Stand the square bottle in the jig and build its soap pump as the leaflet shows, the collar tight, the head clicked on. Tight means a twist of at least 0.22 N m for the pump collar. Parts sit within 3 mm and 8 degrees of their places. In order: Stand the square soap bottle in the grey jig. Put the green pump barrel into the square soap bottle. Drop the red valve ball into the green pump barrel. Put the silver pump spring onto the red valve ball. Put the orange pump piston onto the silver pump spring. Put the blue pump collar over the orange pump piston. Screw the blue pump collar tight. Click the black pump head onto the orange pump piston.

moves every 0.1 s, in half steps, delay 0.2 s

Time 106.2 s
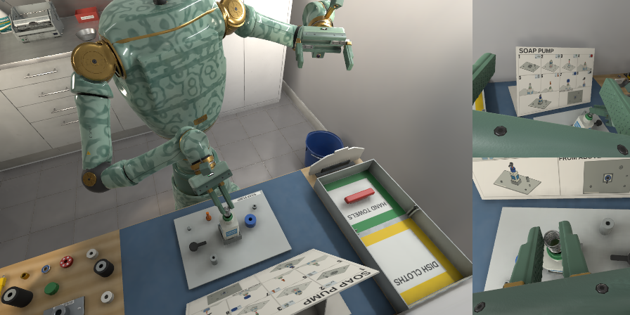C550 R489660335542566438418500443018e397643357 L554583394490515402401496510110e563619505

R498502499498498499500
R498504499
R498508499
R500514500
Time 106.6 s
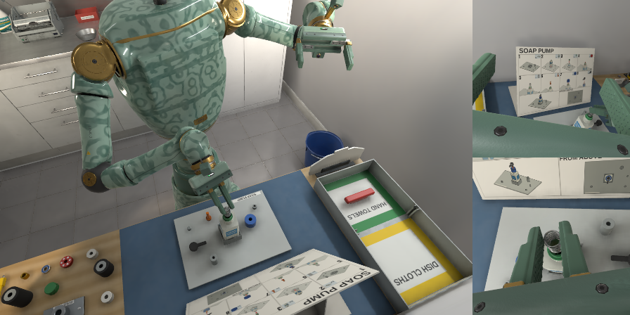C550 R489660334543566438418500443018e397643356 L554583394490515402401496510110e563619505

R499520502
R499524502
R498520499
R498514499
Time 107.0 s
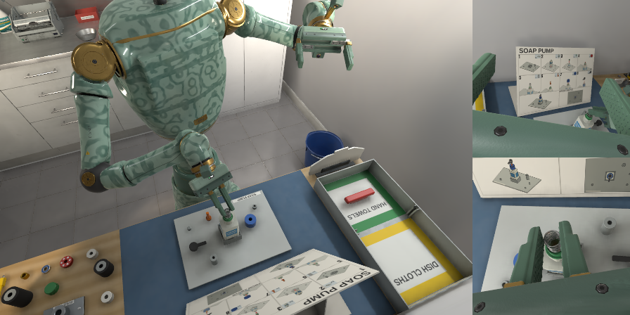C550 R489664334543566438418500442018e396644357 L554583394490515402401496510110e563619505

R499508502
hold
hold
hold
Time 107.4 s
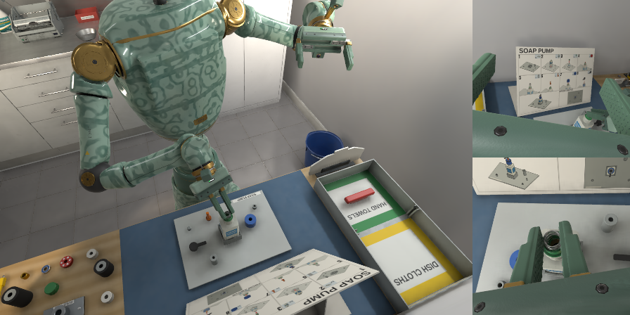C550 R489667334543566438418500442018e395644357 L554583394490515402401496510110e563619505

R500500500500500500514
hold
R500498500
hold
hold
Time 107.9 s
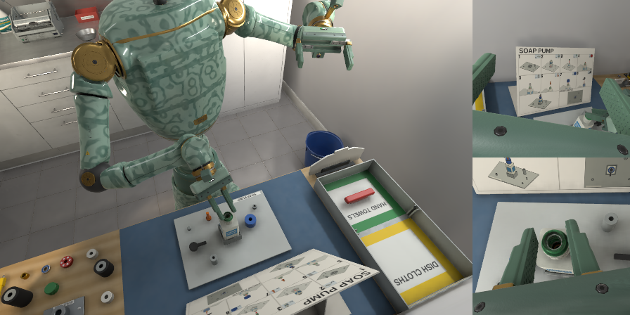C550 R489667334543566438418499442032e395644357 L554583394490515402401496510110e563619505

hold
R482502514500496500500
R460508530502492501500
R442526545503486502500
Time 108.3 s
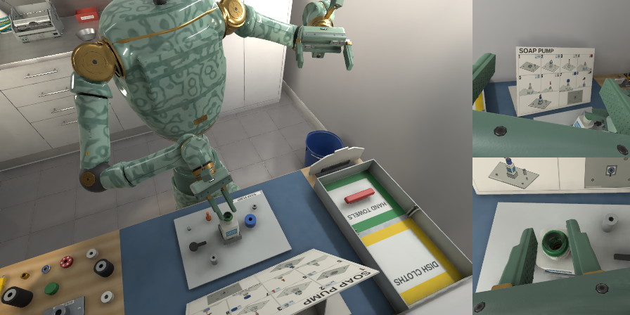C550 R488667335544566439419499442032e394644357 L554583394490515402401496510110e563619505

R433548550503480502500
R433566550503478502500
R440570548505478504500
R457566535505484504500
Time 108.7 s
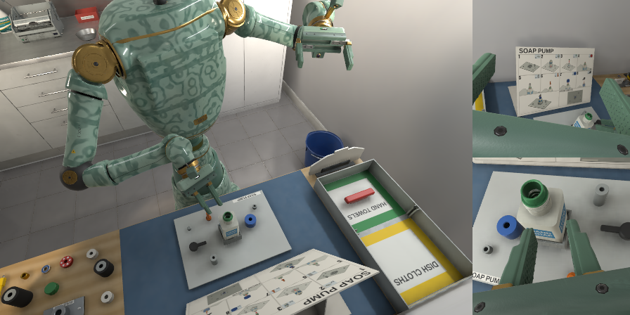C550 R475676345550568446427499432032e377641359 L553583394490515402401496510110e563619505

R476552519503490502500
R490530510502494501500
R498510503
hold
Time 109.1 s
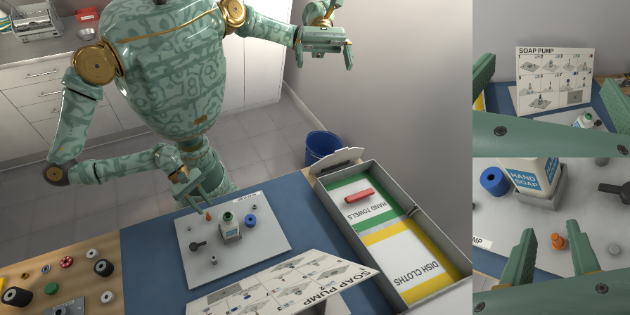C550 R469687350553570452433500426032e370639360 L554583394490515402401496510110e563619505

hold
R504516495
R507534490
R509540492
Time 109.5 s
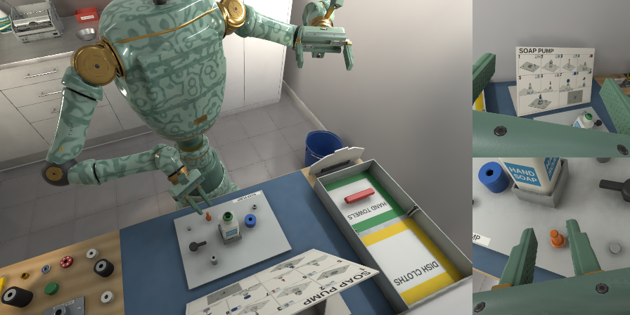C550 R469689350553570452433500425032e370639360 L554583394490515402401496510110e563619505

R508534493
R504520498
R500508500
hold
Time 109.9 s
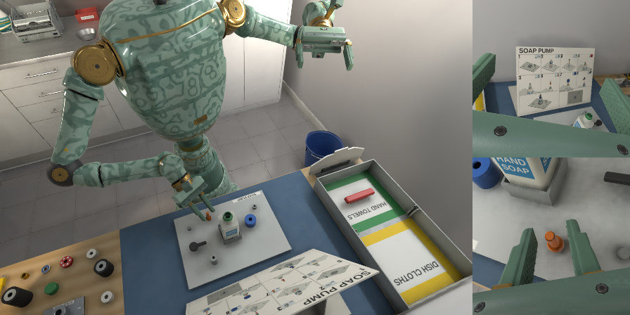C550 R471695348554570452433500425032e372641361 L554583394490515402401496510110e563619505

hold
R500498500499500502476
hold
hold
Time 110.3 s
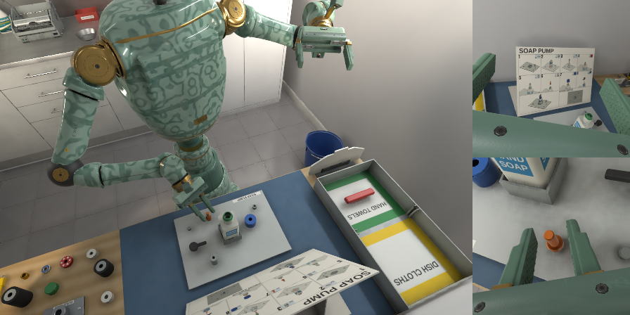C550 R470695348553570452433499425024e372641361 L554583394490515402401496510110e563619505

hold
hold
R500500500501500498497
R500500500501500498505
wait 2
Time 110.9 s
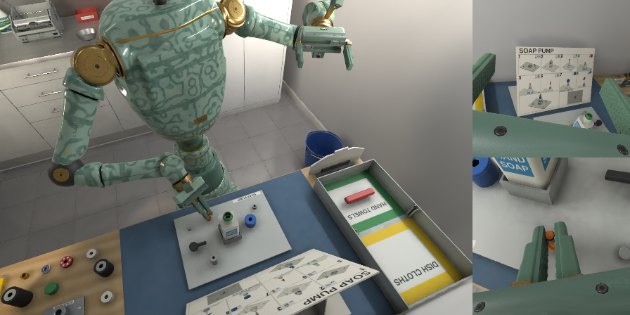C550 R471695348553570452434500425009e372641361 L554583394490515402401496510110e563619505

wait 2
R500474500
R500446500
R505418496
R512404491
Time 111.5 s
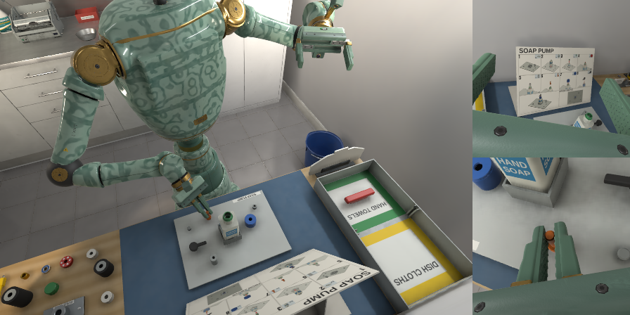C550 R471690348553570452433500425009e372640360 L554583394490515402401496510110e563619505

R521398485
R528402479
R541408471
R553420462
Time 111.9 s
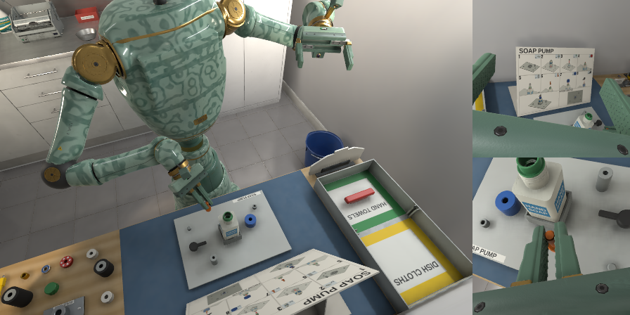C550 R475670345553570452433500425009e375635354 L554583394490515402401496510110e563619505

R559444457
R559470457
R543500469
R522520484
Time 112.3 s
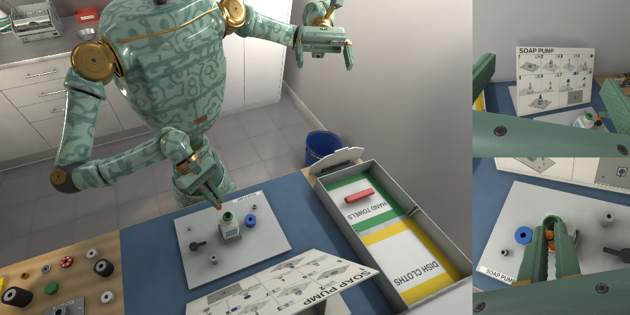C550 R486658337553570452433500426009e388633349 L554583394490515402401496510110e563619505

R508518493
R501508498
hold
R499500502
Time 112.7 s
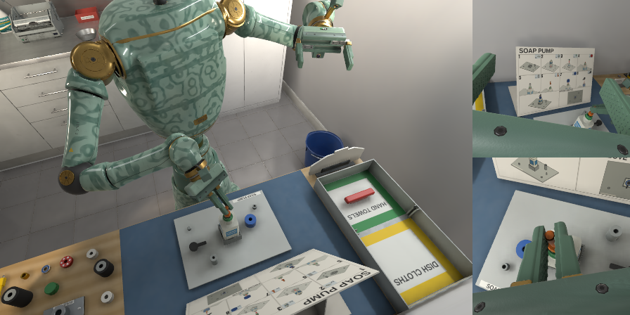C550 R489661334553570452433500426009e390634349 L554583394490515402401496510110e563619505

hold
R499502502
R500504500501500498500
R500508500
R500512500
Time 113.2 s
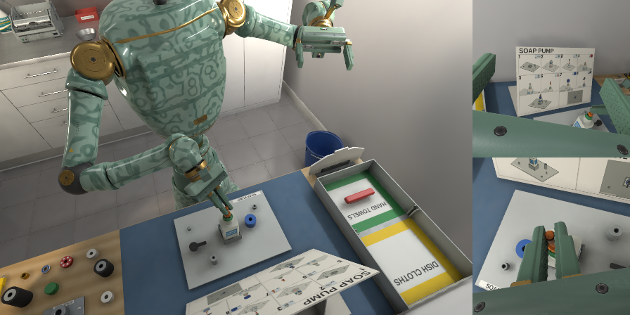C550 R489661334554570452433501426009e389634350 L554583394490515402401496510110e563619505

R499518502
R499518502
hold
R500504500
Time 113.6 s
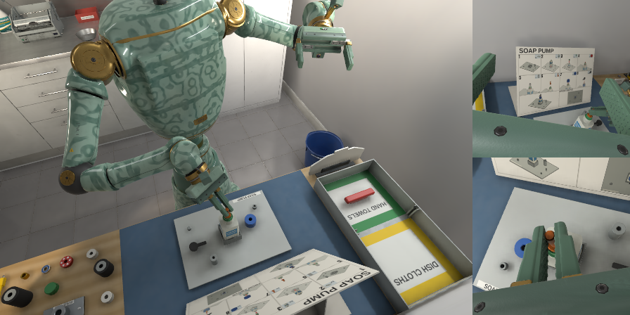C550 R489665334554570453433501426009e389635350 L554583394490515402401496510110e563619505

R500502500
hold
R500502500500500500523
hold
hold
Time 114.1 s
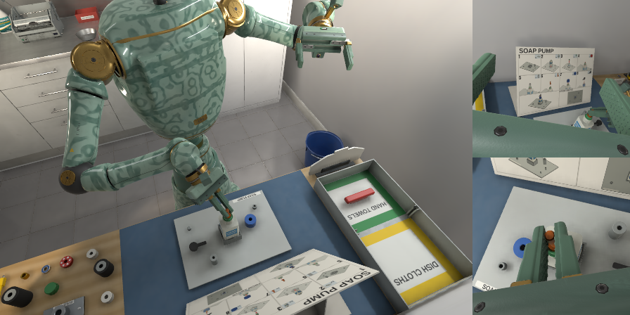C550 R489665334554569452433501426009e389635350 L554583394490515402401496510110e563619505

hold
hold
hold
hold
hold
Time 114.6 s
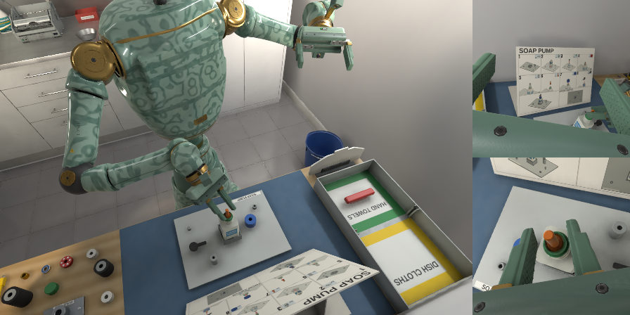C550 R489665334554569452433501426032e389635351 L554583394490515402401496510110e563619505

R498474509504492505516
R503450517509484512500
R516436522513476519500
R534440525515472523500
R551460525514468525500
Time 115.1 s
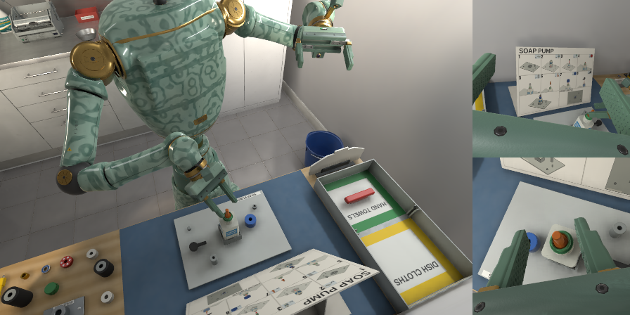C550 R491657337553576462441500419048e392630346 L553583394490515402401496510110e563619505

R558488523514468525500e584478490
R553522519513466527500
R541550515511466528500
R529568511510466530500
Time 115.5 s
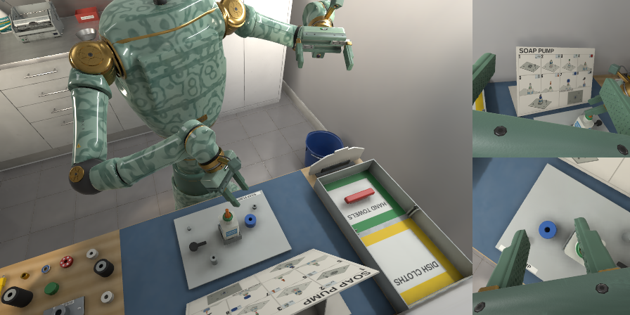C550 R502654342544588482461500408048e408624344 L554583394490515402401496510110e563619505

R517578510509464532500
R510582507505464534500
R504586505502464534500
R502590504501464533500
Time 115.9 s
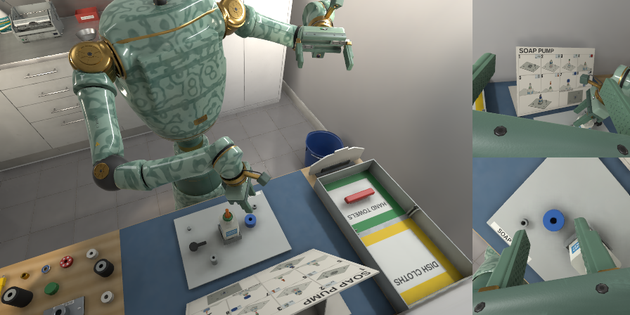C550 R506670344525597497486500401048e421625347 L554583394490515402401496510110e563619505

R498594503499466529500
R497578500498474523500
R496558499497482518500
R496530499497490508500
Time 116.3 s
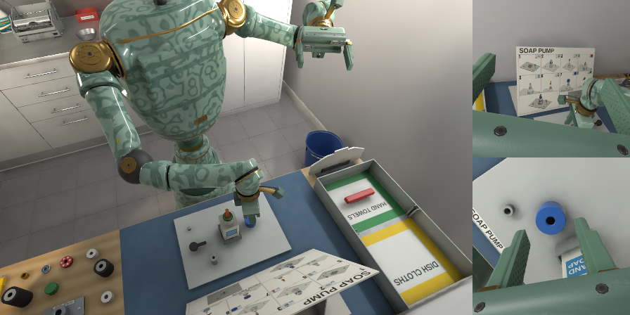C550 R506689344504600501510501400048e433628354 L554583394490515402401496510110e563619505

hold
hold
hold
R500510503
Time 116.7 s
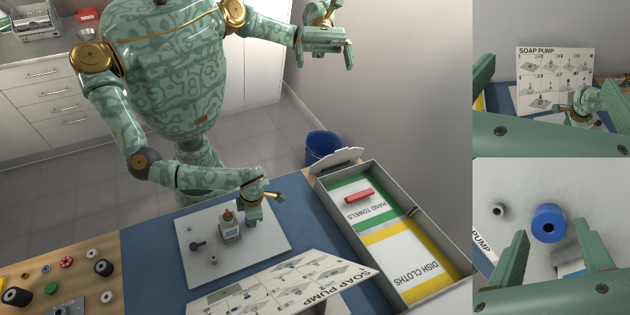C550 R506693344500600500514500401048e435629356 L554583394490515402401496510110e563619505

R498520506
R496524505
R499520502
R499512502
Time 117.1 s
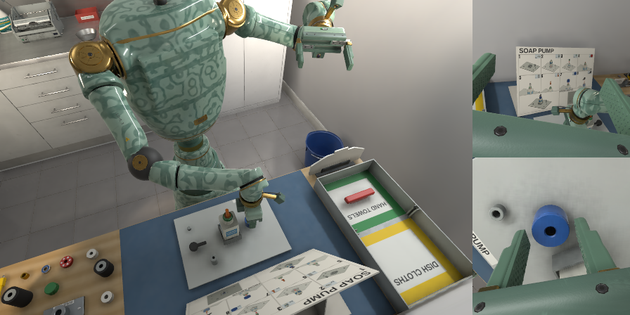C550 R506696345500600500514500401048e435630357 L554583394490515402401496510110e563619505

hold
hold
hold
R500498500500500500487
hold
